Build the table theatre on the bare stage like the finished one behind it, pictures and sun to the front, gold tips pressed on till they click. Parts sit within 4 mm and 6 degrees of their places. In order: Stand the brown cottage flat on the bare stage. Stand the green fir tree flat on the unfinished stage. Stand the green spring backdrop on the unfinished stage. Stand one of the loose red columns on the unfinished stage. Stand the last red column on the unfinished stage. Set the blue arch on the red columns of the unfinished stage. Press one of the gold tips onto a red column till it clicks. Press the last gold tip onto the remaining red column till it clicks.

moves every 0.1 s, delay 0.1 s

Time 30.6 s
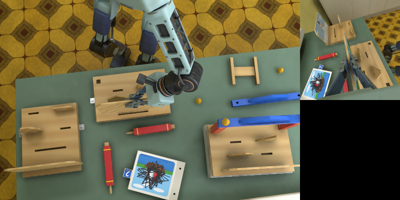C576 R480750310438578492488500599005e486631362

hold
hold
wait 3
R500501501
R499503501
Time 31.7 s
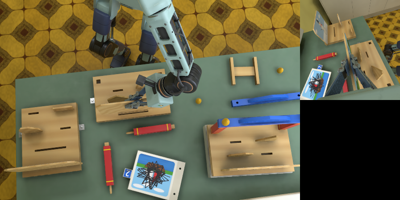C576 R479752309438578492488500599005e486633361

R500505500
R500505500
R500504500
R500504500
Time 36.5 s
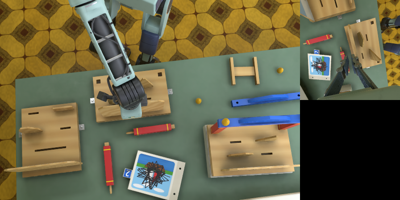C576 R480751303496600503487497599013e454629364

hold
R500499499500500499540
R501495492497500497540
R502491484495500494538
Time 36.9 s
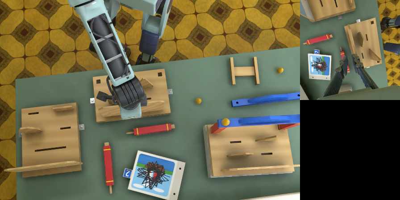C576 R480751302497600502487497599024e453629365

R504492478493500489500
R505495475491500484500
R505500477492500479500
R506506481495499477500
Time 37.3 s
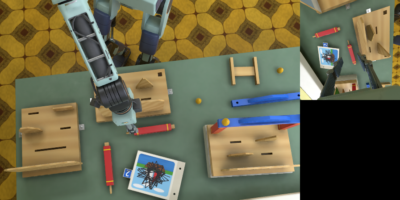C576 R482748292520598490488512599057e441632366

R505512485499499475500
R506518489502498475500
R506528495506498476500
R506538501508497478500
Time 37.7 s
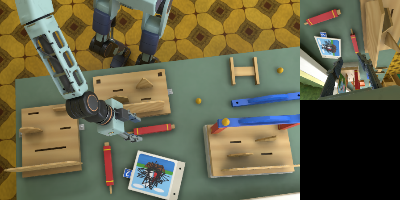C576 R484754287550586493490514599057e424646363

R505542506509497482500
R505539509508497487500
R503530508506498492500
R502522506504499495500
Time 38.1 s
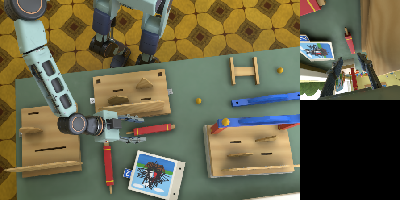C576 R486772289570571507488503599057e413678357

R501514504502499498500
R501508503501499499500
R501505502501500499500
R500504501
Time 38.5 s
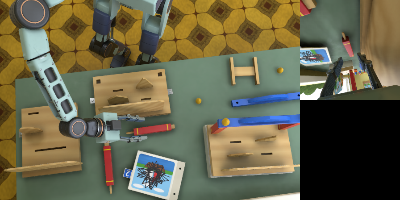C576 R487777291572568509487501599057e413683356

R500502500
hold
hold
hold
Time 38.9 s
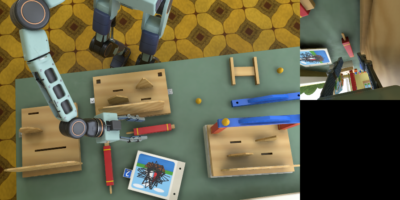C576 R487777291572568509487501599057e413683356

hold
hold
R503510501
R506520501500499500500
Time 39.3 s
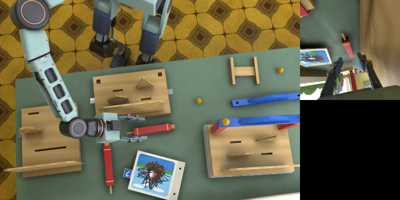C576 R487777291572568509487501599057e413683356

R508524501
R506522501
R505517501
R503511500
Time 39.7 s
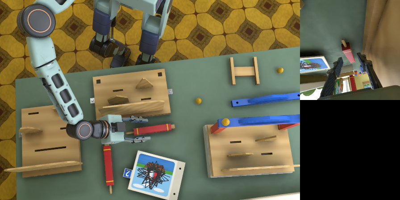C576 R490787291572568510486500599057e415690354

R502507500
R501504500
hold
hold
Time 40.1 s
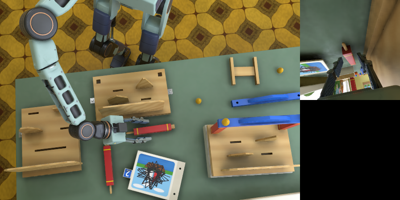C576 R491790291572568510486501599057e416692353

R500500501500500500460
R500500501500500500460
R500500500500500500460
R500500500500500500460
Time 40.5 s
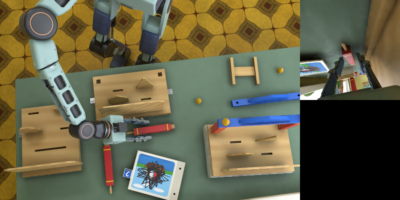C576 R491790291572568510486501599043e416692353

R500500500500500500463
hold
hold
hold
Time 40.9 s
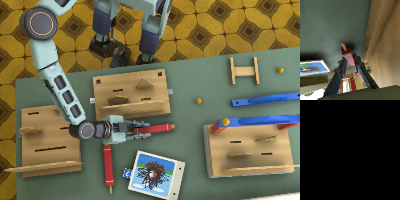C576 R491790291572568510486501599025e416692353

hold
hold
R499500500
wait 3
R500489500
R500476500501500500500
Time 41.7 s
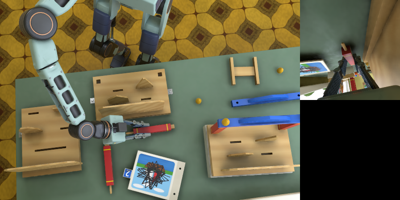C576 R490790291572568510486501599025e416692353

R501461499504503501500
R503451498507507501500
R505446497513512502500
R507446496519517502500
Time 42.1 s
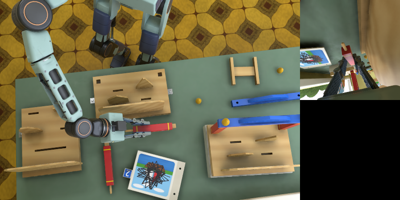C576 R491775291572569509492495600025e415680355

R509455496522520503500
R510464496523521503500
R510470496523522503500
R509475496523523504500
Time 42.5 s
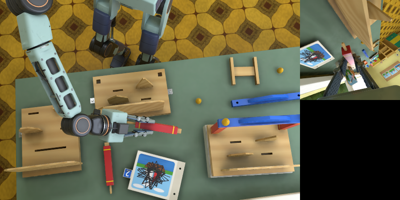C576 R495754289571569510521465591025e421663356

R508478498523523504500
R508479500523522504500
R508479503523522503500
R507479506523523503500
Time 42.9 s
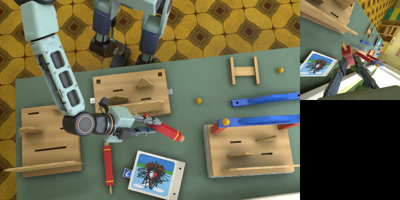C576 R498744289571570510551440562025e428653356

R506480511522522504500
R505479514522522504500
R505478518523523504500
R504479522523523504500
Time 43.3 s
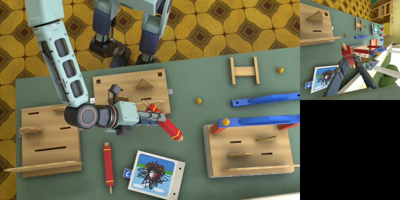C576 R501735293570571509569430518025e434642361

R503479526523522503500
R502479530523522503500
R501479534523523504500
R501479537522523504500
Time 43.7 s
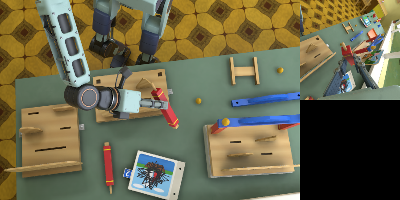C576 R503726304569571509570436469025e440628370

R500479541522523503500
R499482543523522503500
R500488544523522503500
R500495544523522503500
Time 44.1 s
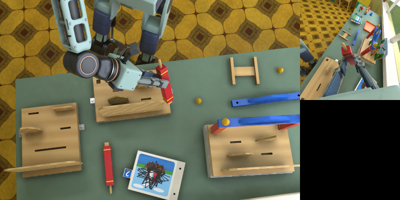C576 R503716324569572509551461424025e451612391

R500508542521521503500
R499523539520520503500
R499539533517517503500
R499549525512512503500
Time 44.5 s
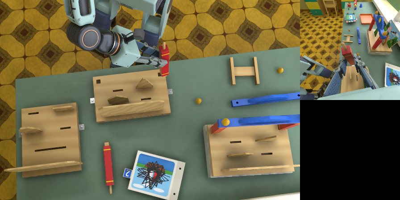C576 R503721341568573509527486405025e455609397

R500554516508508502500
R500552510505505501500
R499541505
R499528502e484516480
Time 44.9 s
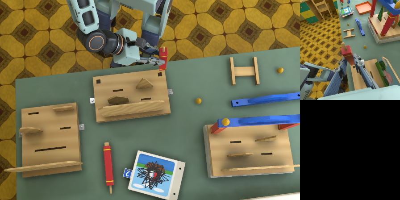C576 R503743348568572509513501401025e446616385

R500517501500500501500e490511487
R500511500e494507492
R500508500e497504495
R500505500e498502497
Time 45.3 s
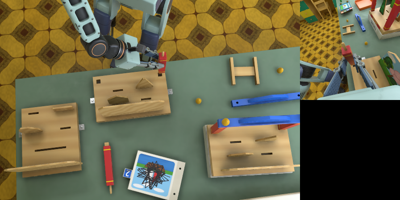C576 R503752349568573510513501401025e441622377

Re499501498
hold
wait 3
R499501500
R499503500
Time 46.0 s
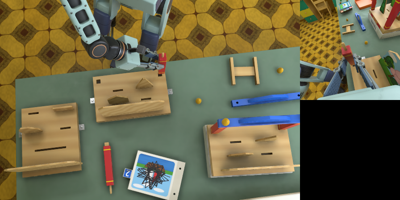C576 R503754349568573509513501401025e441623376

R498504501
R498505501499500501500
R499505501
R500504500
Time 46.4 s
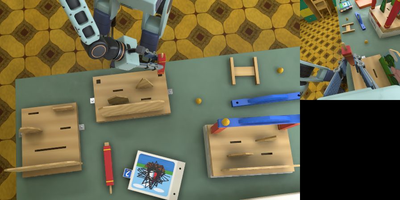C576 R502756349567573509513501401025e440624376

R500505500
R500505500
R500505500
R500505500
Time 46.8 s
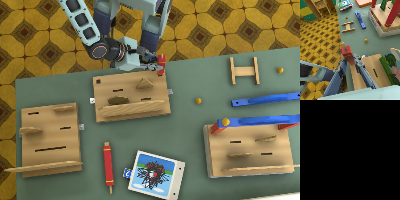C576 R502758349567574509513500401025e439626374

R500505500
R500505500
R500505500
R500505500
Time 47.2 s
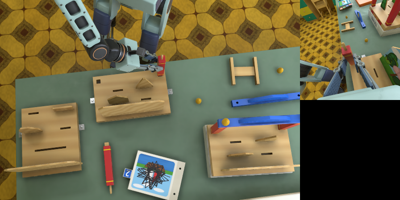C576 R502760349567574509513500401025e437628372

R500505500
R500505500
R500505500
R500505500
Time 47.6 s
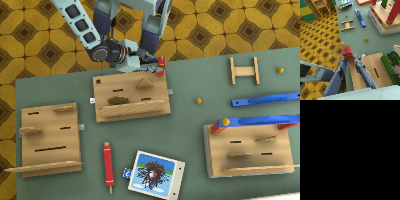C576 R502762349567573509513501401025e436630371

R500504500
R499505500
R499504500
hold
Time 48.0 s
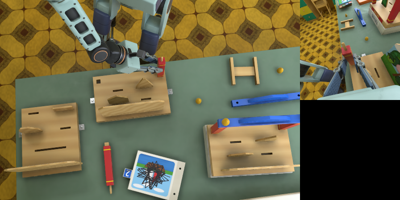C576 R502765349567573509513500401025e435632369

R500500500
hold
hold
R500500500500500500525
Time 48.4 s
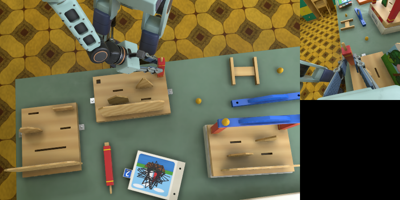C576 R502765349567573509513500401025e435632369

hold
hold
hold
hold
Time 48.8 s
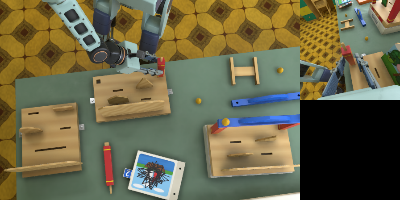C576 R502765349567573509513500401046e435632369

hold
hold
hold
R495491499
R488479498500501500500
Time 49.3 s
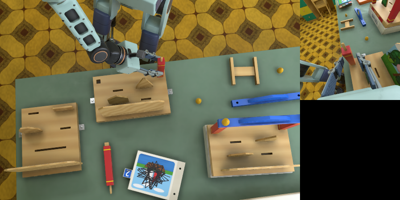C576 R502765349567573509513500401050e435632369

R480467495500502501500
R476461489500504502506
R472463475500510505500
R469470461500517509500
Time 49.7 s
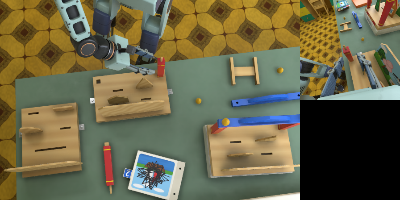C576 R493750345566575505507500400056e440621380

R471481451501522512500
R472488444502525513500
R475495442504527513500
R476500441505528514500
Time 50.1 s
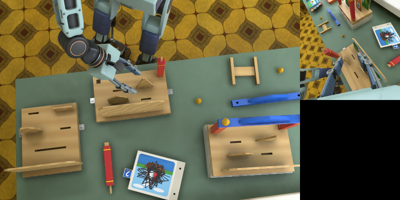C576 R480742324550586487473501404056e449614388

R478503442506528514500
R479505441507528514500
R479508442508529513500
R480512442509529512500
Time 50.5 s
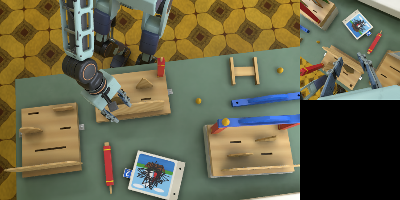C576 R470743298525595482436502424056e460617378

R480516443511529511500
R480521444512529510500
R481527453511526508500
R483532460510523506500
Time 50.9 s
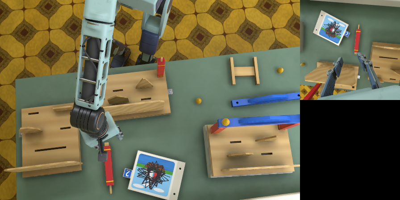C576 R462750274505600493409501458056e472635357

R485539469508520504500
R488548479507516503500
R491545490505511501500
R495536498502506501500
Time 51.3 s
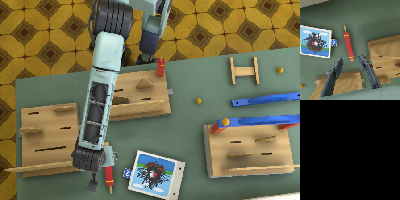C576 R456767262499600506401500484056e472665340

R497522502
R499515503499501500500
R499510502
R500506501
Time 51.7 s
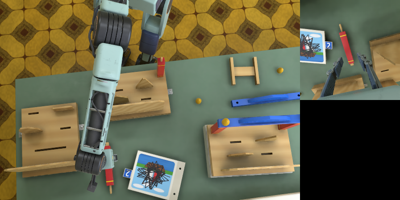C576 R455777263499600507401500488056e471674337

R500503501
hold
hold
R501501500
R502510503
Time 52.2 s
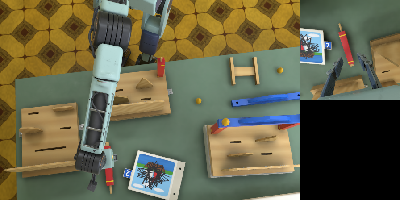C576 R455778263499600507401500488056e471674337

R504520507500499500500
R503525508
R502523507
R500517505
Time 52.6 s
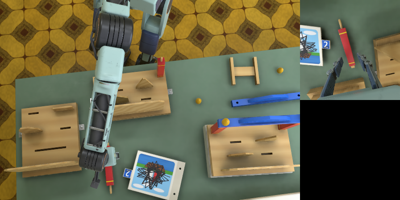C576 R456787266499600507401500487056e472677337

R500511503
R500507502
R500504501
hold
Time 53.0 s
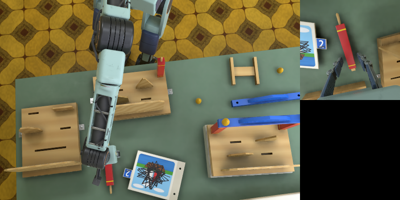C576 R456791267499600507401500487056e472678337

R500500500
R500500500500500500460
R500500500500500500460
R500500500500500500460
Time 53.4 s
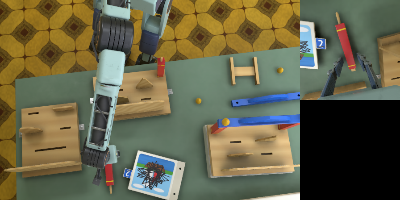C576 R456791267499600507401500487049e472678337

R500500500500500500460
R500500500500500500469
hold
hold
